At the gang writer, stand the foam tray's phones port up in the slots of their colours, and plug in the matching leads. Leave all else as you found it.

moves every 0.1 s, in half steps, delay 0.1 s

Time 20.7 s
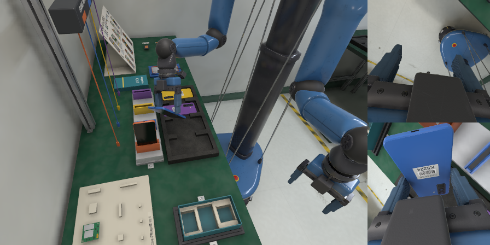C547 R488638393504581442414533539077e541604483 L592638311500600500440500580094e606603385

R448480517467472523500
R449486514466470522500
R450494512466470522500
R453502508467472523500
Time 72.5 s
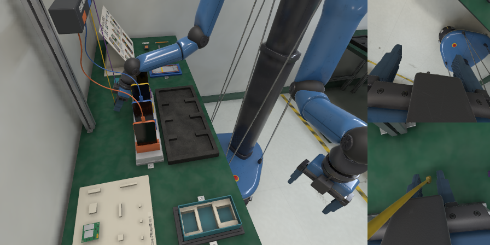C547 R424669429455588486480505598030e520600473 L592638311500600500440500580094e606603385

hold
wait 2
R500498500500500500471
hold
hold
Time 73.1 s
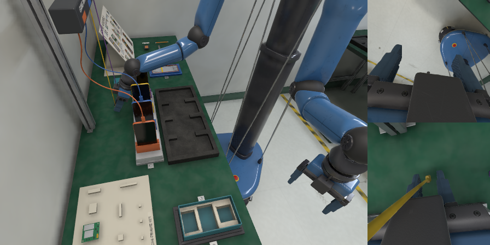C547 R424669429455588486480505598030e520600473 L592638310500600500440500580094e606603385

hold
hold
hold
hold
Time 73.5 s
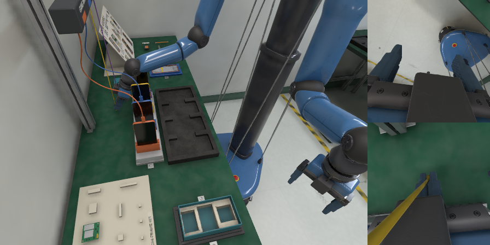C547 R424669429455588486480505598006e520600473 L592638310500600500440500580094e606603385

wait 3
R500484500
R500464500
R503444501
R503428501
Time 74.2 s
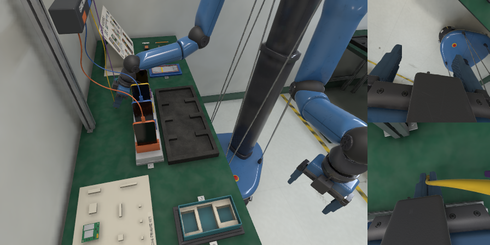C547 R424664429455588486480505598006e520600473 L592638310500600500440500580094e606603385

R506416499
R510412497
R521414494502500499500
R534416492
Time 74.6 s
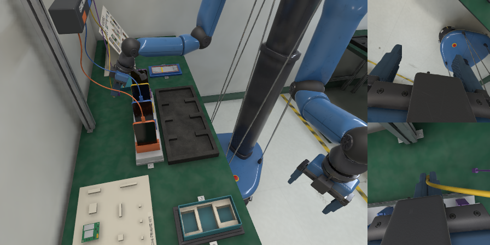C547 R426645429454588486479504598006e523601474 L592638311500600500440500580094e606603385

R547420492504500498500
R558428491
R568438488
R576450486503500501500
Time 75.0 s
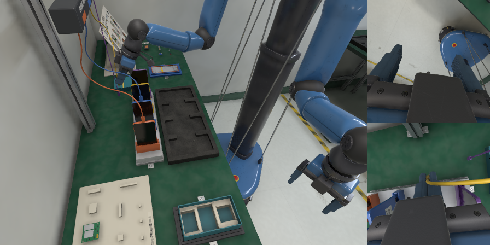C547 R437628426455588488479503598006e526602475 L592638310500600500440500580094e606603385

R578466490504500500500
R577482493
R563498495504500498500
R542506499
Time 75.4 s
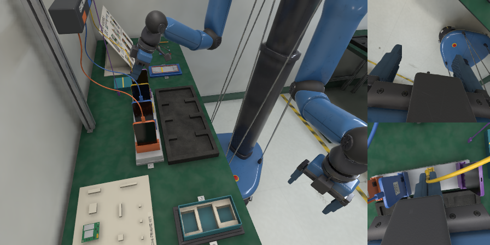C547 R454622424455588490479501598006e534603477 L592638310500600500440500580094e606603385

R521506501
hold
hold
R500500500
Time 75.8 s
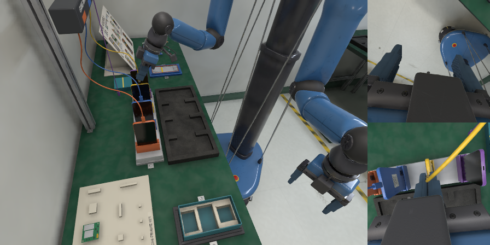C547 R458623424455589491479500598006e538604480 L592638311500600500440500580094e606603385

hold
hold
hold
hold
hold
